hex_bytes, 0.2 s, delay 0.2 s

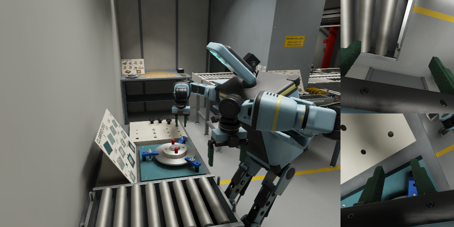R 63 530 1250, 0 100 -1, 99 0 -15, 43. L 200 423 663, 0 100 0, 98 0 18, 110. Base. Camera 622, 0 34 94, 100 1 0

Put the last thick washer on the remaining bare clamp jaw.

A2474280F8028029699CE800800800800800800000800800800
